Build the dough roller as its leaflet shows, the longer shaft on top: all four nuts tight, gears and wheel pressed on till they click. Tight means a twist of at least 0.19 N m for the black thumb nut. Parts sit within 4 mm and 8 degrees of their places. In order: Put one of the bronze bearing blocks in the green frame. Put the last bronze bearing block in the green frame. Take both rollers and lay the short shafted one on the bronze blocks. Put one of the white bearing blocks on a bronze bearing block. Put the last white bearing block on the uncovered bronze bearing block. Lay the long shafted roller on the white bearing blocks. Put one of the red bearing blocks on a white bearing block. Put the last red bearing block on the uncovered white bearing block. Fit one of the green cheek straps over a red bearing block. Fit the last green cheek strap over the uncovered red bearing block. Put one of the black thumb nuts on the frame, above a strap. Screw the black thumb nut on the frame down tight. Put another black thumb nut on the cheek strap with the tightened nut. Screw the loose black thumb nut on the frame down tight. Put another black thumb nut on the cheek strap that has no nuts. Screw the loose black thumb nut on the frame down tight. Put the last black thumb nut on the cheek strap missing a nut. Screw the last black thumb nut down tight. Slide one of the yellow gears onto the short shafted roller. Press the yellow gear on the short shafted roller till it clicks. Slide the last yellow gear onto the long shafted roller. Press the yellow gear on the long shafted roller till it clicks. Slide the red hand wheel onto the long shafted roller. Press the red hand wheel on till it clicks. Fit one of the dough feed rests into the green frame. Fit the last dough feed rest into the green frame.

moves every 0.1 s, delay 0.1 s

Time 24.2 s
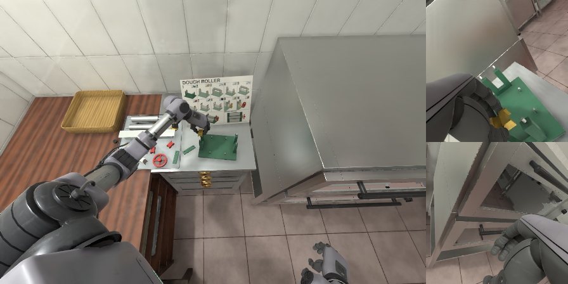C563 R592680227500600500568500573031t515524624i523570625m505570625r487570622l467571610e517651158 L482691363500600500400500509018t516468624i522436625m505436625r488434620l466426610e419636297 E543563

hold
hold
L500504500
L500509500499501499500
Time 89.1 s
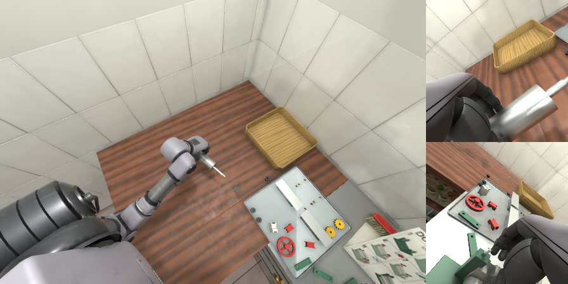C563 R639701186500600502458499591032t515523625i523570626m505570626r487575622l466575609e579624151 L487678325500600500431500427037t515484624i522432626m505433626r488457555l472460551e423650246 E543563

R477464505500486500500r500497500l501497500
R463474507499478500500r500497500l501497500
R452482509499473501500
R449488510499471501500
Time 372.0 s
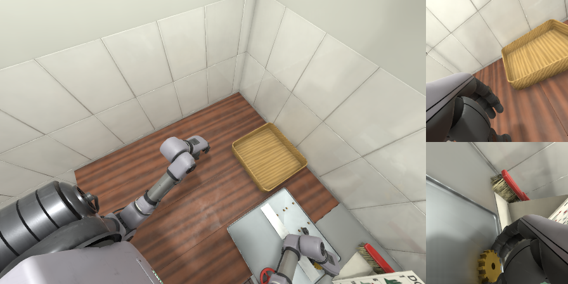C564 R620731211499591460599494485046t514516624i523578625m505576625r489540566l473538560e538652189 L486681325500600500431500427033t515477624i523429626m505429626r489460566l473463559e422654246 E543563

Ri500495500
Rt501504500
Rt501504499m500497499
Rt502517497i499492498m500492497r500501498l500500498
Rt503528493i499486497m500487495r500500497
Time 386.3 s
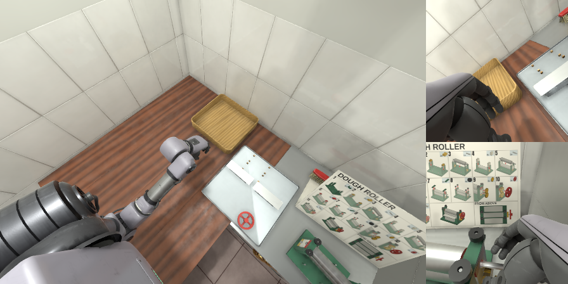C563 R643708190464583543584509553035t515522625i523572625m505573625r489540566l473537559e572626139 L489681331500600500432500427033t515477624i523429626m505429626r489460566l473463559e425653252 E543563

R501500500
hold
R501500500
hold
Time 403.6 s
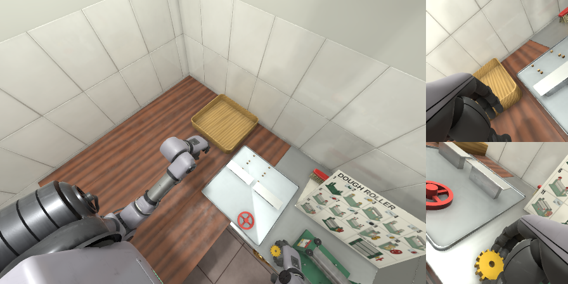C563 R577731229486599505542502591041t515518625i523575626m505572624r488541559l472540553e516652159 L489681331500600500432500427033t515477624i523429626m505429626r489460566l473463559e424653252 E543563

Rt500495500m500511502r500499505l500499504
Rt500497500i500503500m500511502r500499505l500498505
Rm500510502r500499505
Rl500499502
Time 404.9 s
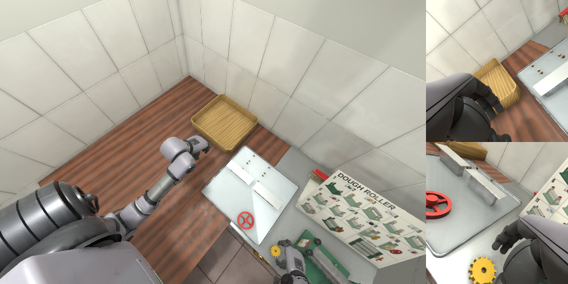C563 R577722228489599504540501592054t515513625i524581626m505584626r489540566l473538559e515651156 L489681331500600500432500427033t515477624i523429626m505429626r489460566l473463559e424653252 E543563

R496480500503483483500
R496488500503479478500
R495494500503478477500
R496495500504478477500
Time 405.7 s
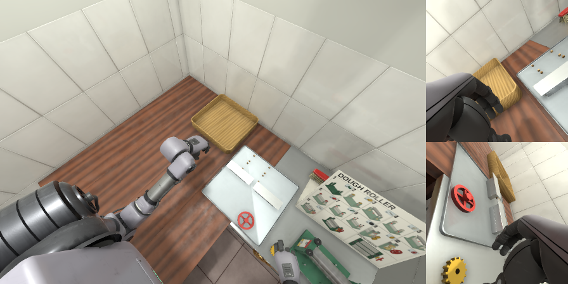C563 R576711229543587524475486596053t515513625i524581626m505581625r489540566l473538559e506646145 L489681331500600500432500427033t515477624i523429626m505429626r489460566l473463559e425653252 E543563

R499497499502484484500
R499498500502489489500
R499499500501495495500
hold
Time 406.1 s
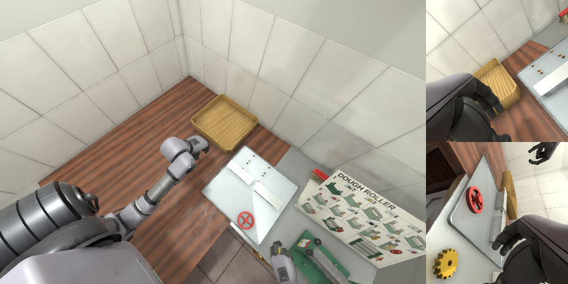C563 R576710229554576537454490588053t515513625i524581626m505581625r489540566l473538559e508644140 L489681331500600500432500427033t515477624i523429626m505429626r489460566l473463559e424653252 E543563

R500500500500500500500
hold
R500502500
R500509500
R500519500
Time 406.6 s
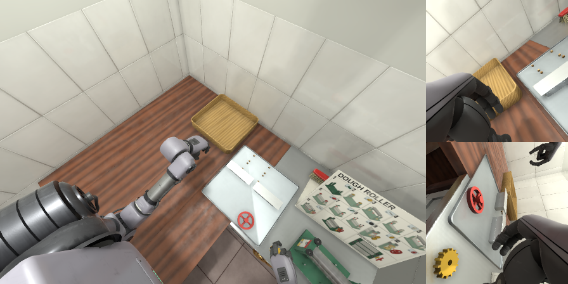C563 R576710229554576537454491588053t515513625i524581626m505581625r489540566l473538559e508644140 L489681331500600500432500427033t515477624i523429626m505429626r489460566l473463559e425653252 E543563

R499531500
R499539500
R498536499
R499527499
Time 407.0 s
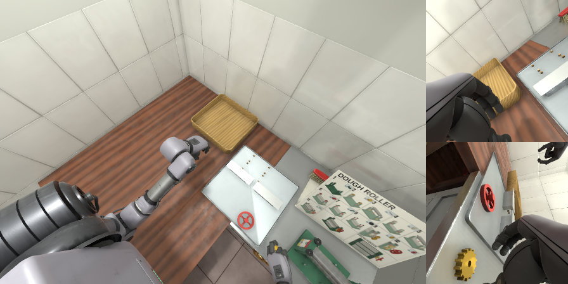C563 R576723229554576537454491588053t515513625i524581626m505581625r489540566l473538559e511646144 L488681331500600500432500427033t515477624i523429626m505429626r489460566l473463559e425653252 E543563

R500517500500499500500
R500510500
hold
hold
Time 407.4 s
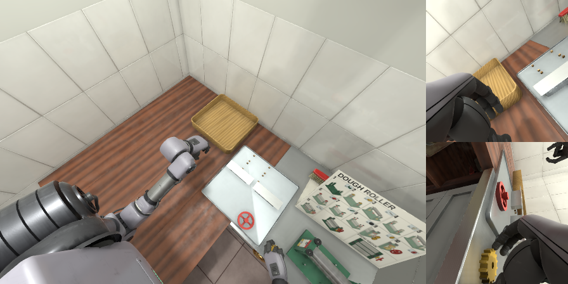C563 R575731229554575537453490588052t515513624i524581626m505581625r489540566l473538559e513648147 L489681331500600500432500427033t515477624i523429626m505429626r489460566l473463559e425653252 E543563

Rt501499500
hold
Rt501501500i500498500m500498500
Rt501504500i500495500m500495500
Rt501505500m500495500
Ri499495500m500495500
R500501500t501504500i499494500m500495500
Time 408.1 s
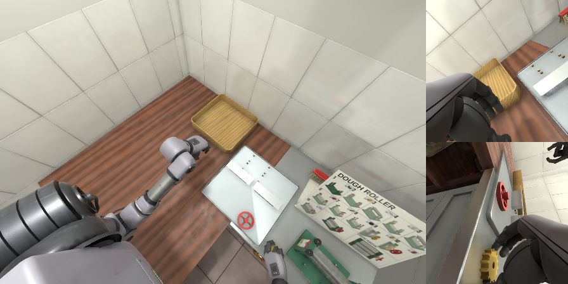C563 R575731229554575537453490588046t514516624i523578626m505577625r489540566l473538559e513648147 L489681331500600500432500427033t515477624i523429626m505429626r489460566l473463559e424653252 E543563

Rt501504500
Rt501500500i500498499m500499500
Rt501512498i499493498m500495498r500500499l500500499
Rt502523495i499487497m500490497r500500497l500500497
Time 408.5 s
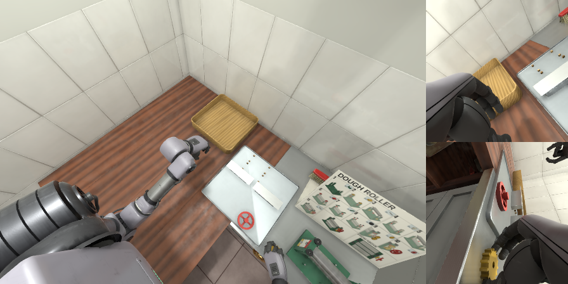C563 R575731229554575537453490588040t515519624i523575626m505572625r489540566l473538559e513648147 L489681331500600500432500427033t515477624i523429626m505429626r489460566l473463559e425653252 E543563

Rt503529492i499484497m500487496
Rt503525493m500490496r500500497
Rt503523494i499485497m500489496r500500497l500500498
Rt503518496i499487498m500491497l500500498
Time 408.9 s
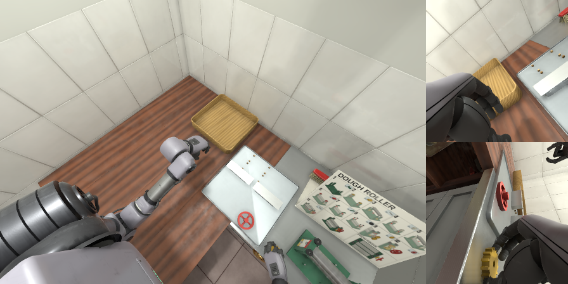C563 R575731229554575537453490588035t514522624i523575625m505570625r489540562l473538556e513648147 L489681331500600500432500427033t515477624i523429626m505429626r489460566l473463559e424653252 E543563

Rt502514497i499489498m500493498r500500497l500500498
Rt502511498i499491499m500495499r500501497l500501498
Rt501508499i499492499m500496499l500501498
R500500500t501506499i499494499m500497499r500501498l500501498
R501496500t501505499m500498499r500501499
R502490499500501500500t501503500i500496500m500499500r500501500l500501500
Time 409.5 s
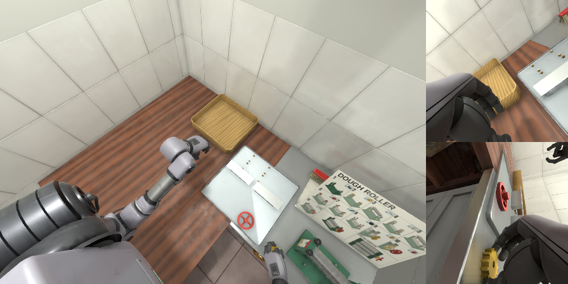C563 R575731229554575537453490588037t514521624i523574626m505570625r488541558l473539553e514648147 L489681331500600500432500427033t515477624i523429626m505429626r489460566l473463559e424653252 E543563

R506479496500504502500r500500501l500500501
R511469493501506503500t501506499i500495499r500500502
R517459489501509505500t501506499
R522452487501511506500t501505499i500496499l500500501
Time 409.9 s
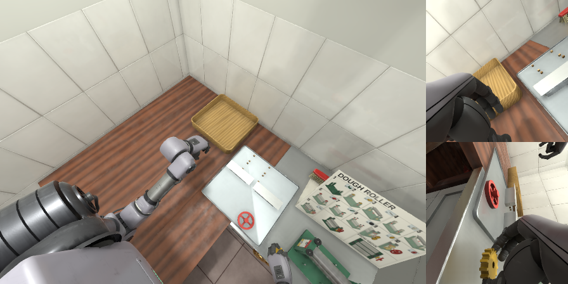C563 R578723227554577535458489590037t515519625i523574626m505569625r488542558l473539553e512646142 L488681331500600500432500427033t515477624i523429626m505429626r489460566l473463559e424653252 E543563

R523450486501512506500
R524449485501513507500t501507499i500494499m500499499
R527451484501514508500t501509499i499493499m500498499r500500499l500500499
R529457482501515508500t501510498r500500498l500501498
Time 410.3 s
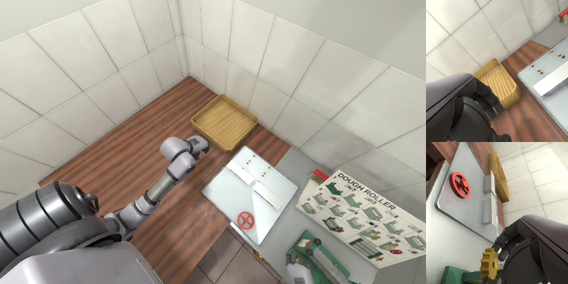C563 R587702220551582527475484596037t515520624i523574625m505569625r488542559l473539554e517639130 L488681331500600500432500427033t515477624i523429626m505429626r489460566l473463559e424653252 E543563

R534468479502518509500t501511498i499492499m500497499
R539479476502521511500r500501498l500501498
R546489473502524513500t500509499
R549497470502525514500i499493499
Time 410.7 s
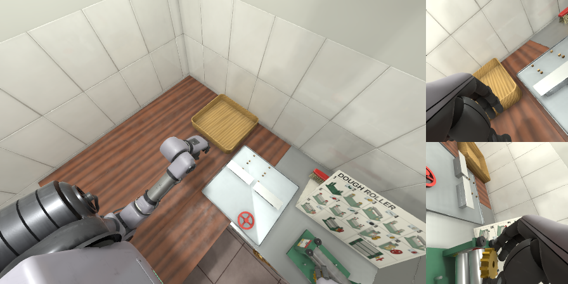C563 R602687211543589516503480598036t515521624i523574626m505569625r488542557l472540552e535627117 L489681331500600500432500427033t515477624i523429626m505429626r489460566l473463559e424653252 E543563

R551500468502526514500t500508499r500500499
R552501468502527514500t501507499i500494499m500498499
R551506469502526514500t501506499i500495499m500499500
R550512469501525513500t501505499r500500501l500500501
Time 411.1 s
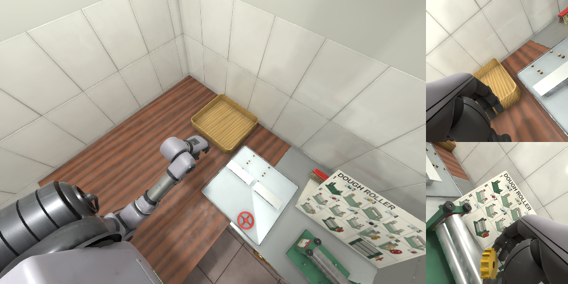C563 R622686198527596506543482589037t514520624i523574626m505569625r488543556l472540551e554614113 L489681331500600500432500427033t515477624i523429626m505429626r489460566l473463559e424653252 E543563

R546522470501524512500i500496499r500499502l500499502
R542530472501522512500i500495499r500499503
R539534475501520511500t502508499i500494499r500499501
R534533478501518509500t502511498i499493499m500497499l500500499
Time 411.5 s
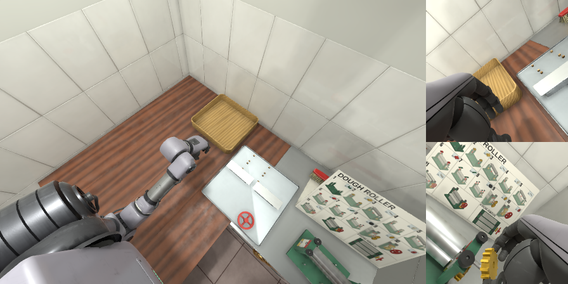C563 R641695185509600502573492568037t514520624i523574625m505569625r488542558l472539553e560618120 L488681331500600500432500427033t515477624i523429626m505429626r489460566l473463559e424653252 E543563

R525527483501514507500t502512498r500501498
R516518489500509505500i499492499m500496499l500501498
R508509494t501510499
hold
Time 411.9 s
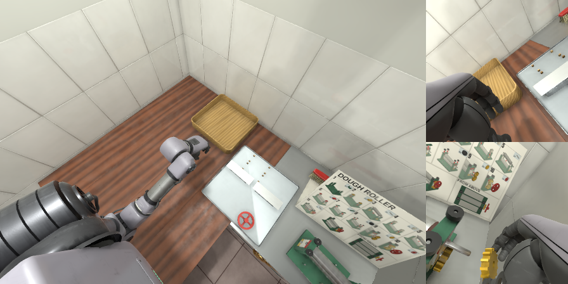C563 R652705178498600503586500552036t515521624i523574625m505569625r488542557l472539552e564627131 L489681331500600500432500427033t515477624i523429626m505429626r489460566l473463559e425653251 E543563

Rt501506499i500495499m500498499
Rt501505499m500500499r500500501l500500501
Rr500499502l500499502
Ri500496500r500499503l500499503
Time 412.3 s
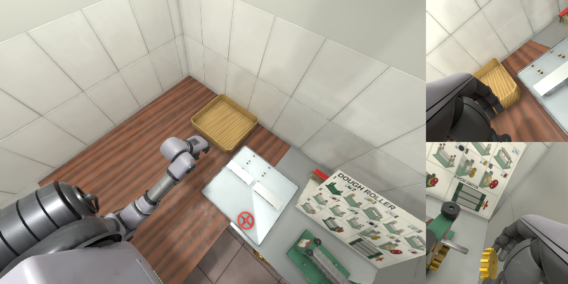C563 R652706177498600503586500551037t515520624i523574625m505569625r488543557l472540551e564628132 L489681331500600500432500427033t515477624i523429626m505429626r489460566l473463559e425653252 E543563

Rt501508499i500494500m500498500
R499501500t501510498i499493499m500497499r500500499l500500499
Rr500501498
Rt501504500i500495499m500501501
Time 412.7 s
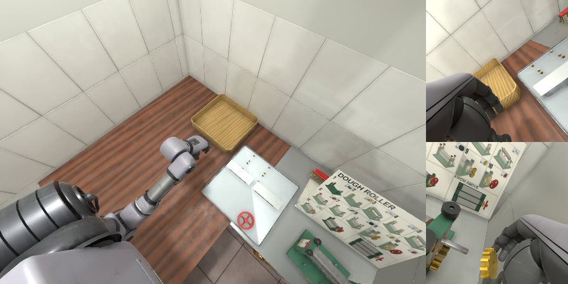C563 R652706177498600503586500551036t515521624i523575626m505568624r488542559l473539554e564628132 L489681331500600500432500427033t515477624i523429626m505429626r489460566l473463559e425653252 E543563

Rm500502501r500500501l500500501
Rt501503500r500499502
R499500503l500500502
R497501507r500499502
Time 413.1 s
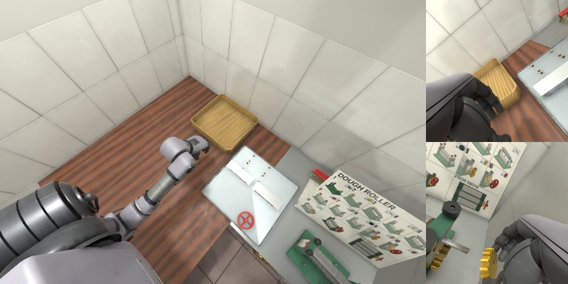C563 R652706177498600503586500551037t515520624i523575626m505569625r488542558l472539553e564628132 L489681331500600500432500427033t515477624i523429626m505429626r489460566l473463559e425653252 E543563

R495503511500501500500
R493505512
R493507511
R495508507
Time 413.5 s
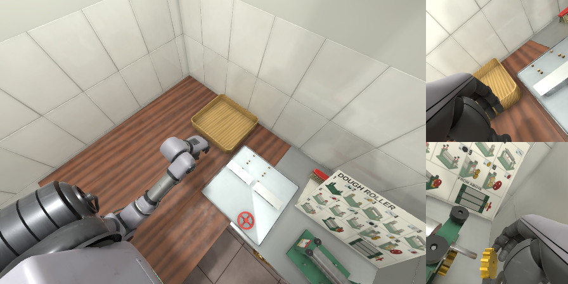C563 R651707181498600503586500550037t515520624i523575626m505569625r488541560l472539554e562631134 L489681331500600500432500427033t515477624i523429626m505429626r489460566l473463559e425653252 E543563

R497507504
R498505503
R501501499
R505495493
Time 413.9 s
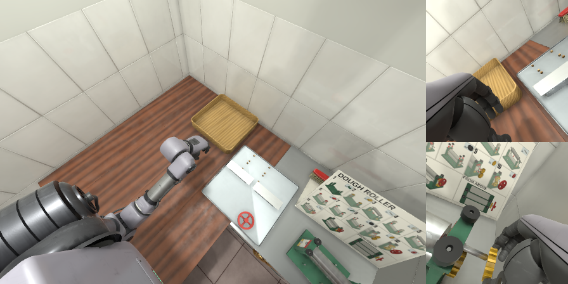C563 R649711184498600503586500550037t515520624i523575626m505569625r488541560l472539554e560633137 L489681331500600500432500427033t515477624i523429626m505429626r489460566l473463559e425653252 E543563

R508490490
R508488491
R505491494
R502496497
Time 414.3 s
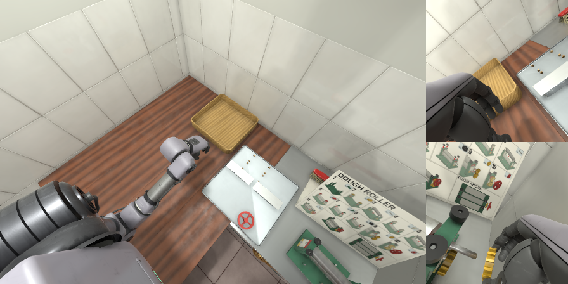C563 R651707180498600503586500550037t515520624i523575626m505569625r488541560l472539554e562630134 L489681331500600500432500427033t515477624i523429626m505429626r489460566l473463559e424653252 E543563

hold
hold
R500501500502499503500
R500501501505499506500
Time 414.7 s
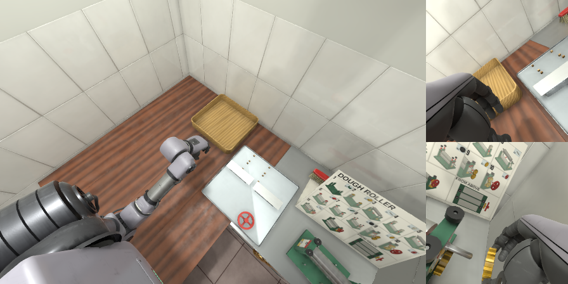C563 R652706180498600503586500550037t515520624i523575626m505569625r488541560l472539554e563629133 L488681331500600500432500427033t515477624i523429626m505429626r489460566l473463559e424653252 E543563

R500501502509499509500
R499502502511499512500
R498502502512499513500
R498502503512500512500
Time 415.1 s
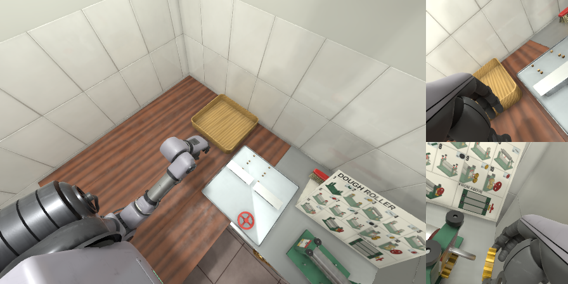C563 R651707181485598514585506552037t515520624i523575626m505569625r488541560l472539554e568626134 L489681331500600500432500427033t515477624i523429626m505429626r489460566l473463559e425653252 E543563

R498502504511500511500
R498502505509499510500
R497500505506499507500
R496500504
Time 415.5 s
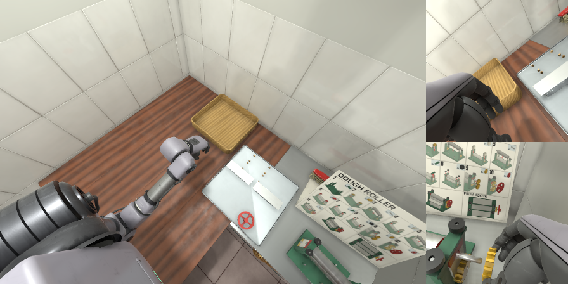C563 R649708183469591529583511554037t515520624i523575626m505569625r488541560l472539554e574625140 L489681331500600500432500427033t515477624i523429626m505429626r489460566l473463559e425653252 E543563

R497501502
R498500503
hold
hold
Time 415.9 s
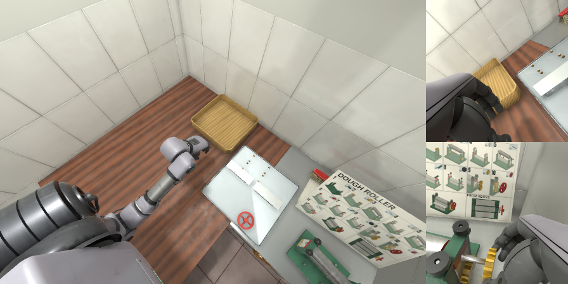C563 R648708184467589531583512555037t514520624i523574626m505569625r488541560l472539554e574625140 L489681331500600500432500427033t515477624i523429626m505429626r489460566l473463559e425653252 E543563

hold
E492500
E468500
E435500
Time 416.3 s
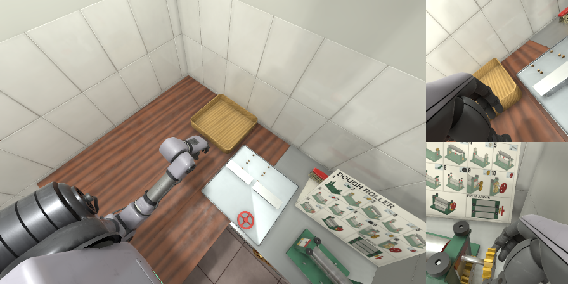C563 R648708185467589531583512555037t514520624i523574626m505569625r488541560l472539554e574625140 L488681331500600500432500427033t515477624i523429626m505429626r489460566l473463559e424653251 E542563

E403500
E383500
E380500
E394500
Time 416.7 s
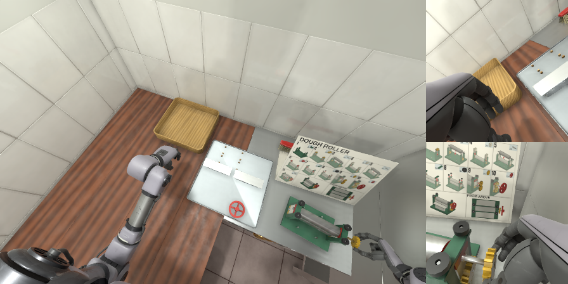C563 R660707230458589517559512580037t514520624i523574626m505569625r488541560l472539554e606625162 L460681312500600500461500408033t515477624i523429626m505429626r489460566l473463559e427653216 E519563

E424500
R499501500
R499501500500500501500
hold
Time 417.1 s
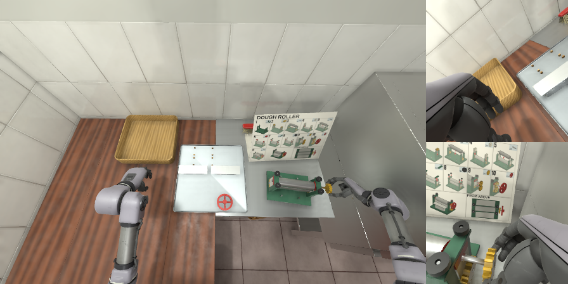C563 R643707295455589501525512596037t514520624i523574626m505569625r488541560l472539554e618625212 L427680297500600500498500400033t515477624i523429626m505429626r489460566l473463559e432652195 E501563

hold
hold
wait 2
R500501500
R501501500
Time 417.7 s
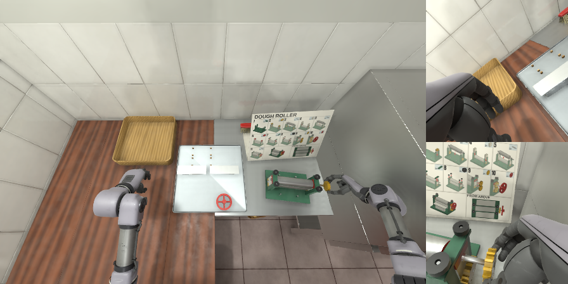C563 R642707298454589500523512597037t514520624i523574626m505569625r488541560l472539554e619625215 L426680296500600500500500400033t515477624i523429626m505429626r489460566l473463559e433652194 E500563

R502501501
hold
hold
R501500500
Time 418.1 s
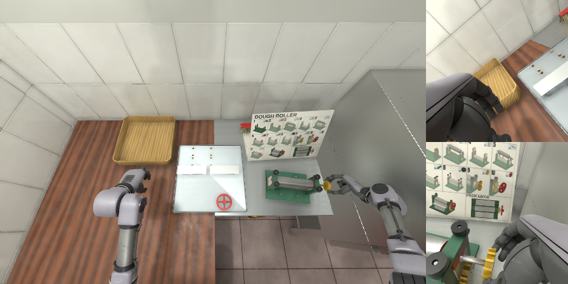C563 R643708298454589500523512597037t515520624i523574626m505569625r488541560l472539554e618625216 L425680296500600500500500400033t515477624i523429626m505429626r489460566l473463559e433652194 E500563

hold
hold
R500501500501501501500
R500501500501501503500
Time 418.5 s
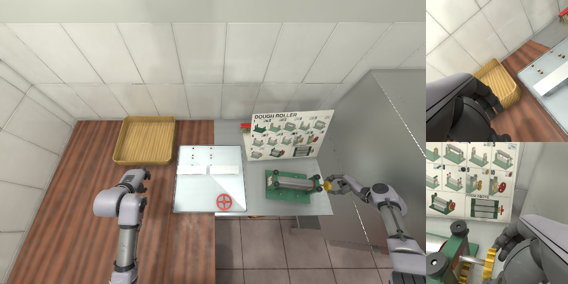C563 R643708298454589500523512597037t515520624i523574626m505569625r488541560l472539554e618625217 L426680296500600500500500400033t515477624i523429626m505429626r489460566l473463559e433652194 E500563

R498501500500501503500
R497500501
R497501500500500501500
R498500500
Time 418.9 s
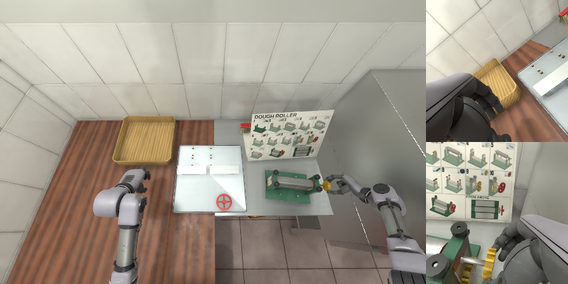C563 R642708299451587501524512596037t515520624i523574626m505569625r488541560l472539554e618625217 L425680296500600500500500400033t515477624i523429626m505429626r489460566l473463559e433653194 E500563

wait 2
R500500500
hold
R499500500
R496500500
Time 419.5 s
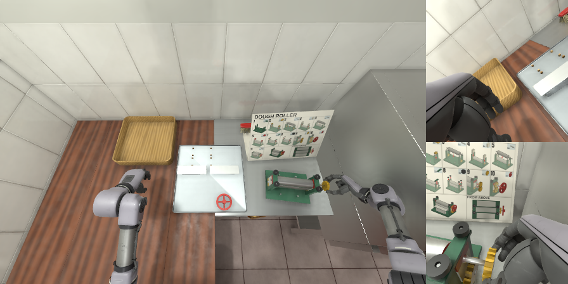C563 R641708299451587501524512596037t515520624i523574626m505569625r488541560l472539554e618625217 L426680296500600500500500400033t515477624i523429626m505429626r489460566l473463559e433652194 E500563

R492500501501500500500
R488500501502500500500
R485500501503500500500
R486500501503500500500
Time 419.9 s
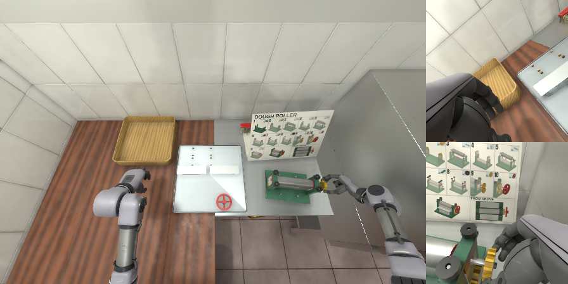C563 R638708299451587503524510597037t515520624i523574626m505569625r488541560l472539554e618626214 L425680296500600500500500400033t515477624i523429626m505429626r489460566l473463559e433652194 E500563

R490500501
R495500501
hold
hold
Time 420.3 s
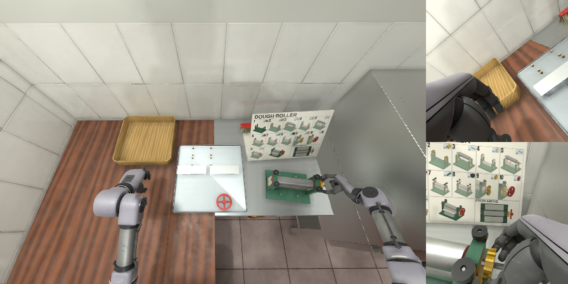C563 R634708299451587505524508597037t515520624i523574626m505569625r488541560l472539554e617627211 L425680296500600500500500400033t515477624i523429626m505429626r489460566l473463559e433652194 E500563

hold
Rt500502500i500498500
Rt500499500i500499500
Ri500501500m500501500
Rt500499500
Rt500499500i500501500m500502500
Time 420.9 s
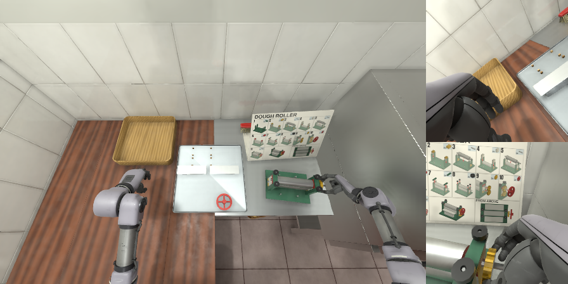C563 R634708299451587505524508597039t514518625i523576626m505570625r488541560l472539554e617627211 L426680296500600500500500400033t515477624i523429626m505429626r489460566l473463559e433652194 E500563

Ri500502500m500502500
Rt500495500i500505500m500506500
Rt501493500i501507500m500510501r500499503l500499503
Rt501495500i500504500r500499504l500499504
Rr500499504l500499504
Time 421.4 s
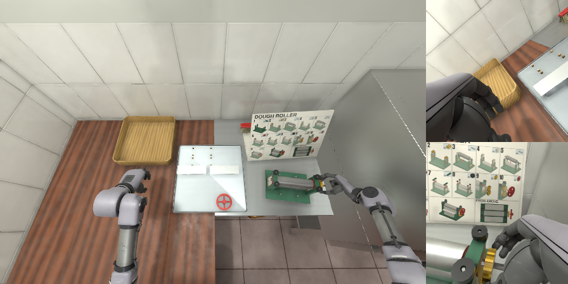C563 R634708299451587505524508597051t515513625i524581626m505578625r489540562l473539556e617627211 L426680296500600500500500400033t515477624i523429626m505429626r489460566l473463559e433652194 E500563

Rm500502500r500500503
Rm500501500l500499502
hold
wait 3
R502500500
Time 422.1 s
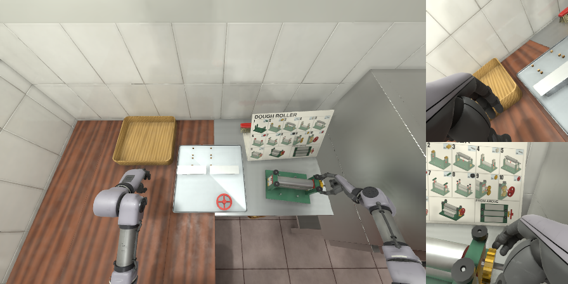C563 R634708299451587505524508597054t515512625i524582626m505581626r489540566l473537560e617627211 L426680296500600500500500400033t515477624i523429626m505429626r489460566l473463559e433652194 E500563

R506500499
R509500499
R510499499
R508500499
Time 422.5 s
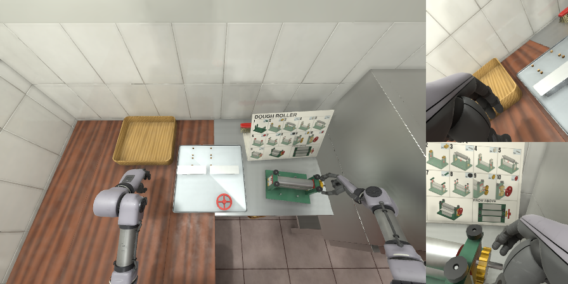C563 R637708299451587505524508597054t515512625i524582626m505581626r489540566l473537560e618626212 L426680296500600500500500400033t515477624i523429626m505429626r489460566l473463559e433652194 E500563

hold
R500500500
hold
hold
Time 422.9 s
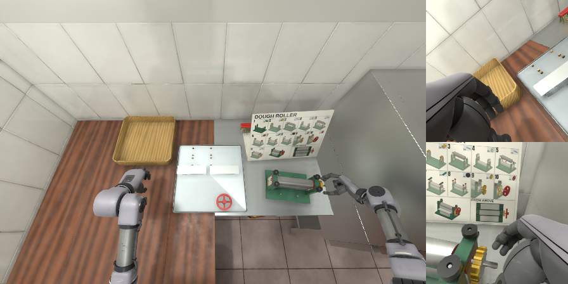C563 R638708299451587505524508597054t515512625i524582626m505581626r489540566l473537560e618626214 L425680296500600500500500400033t515477624i523429626m505429626r489460566l473463559e433652194 E500563

R500500500500501499500t500504500i500497500m500496500
R500500500500501498500t500507500i499493500m500493500
R499500499500501498500t500510500i499490500m500490500
R499500499499501498500t500511500i499489500m500489500
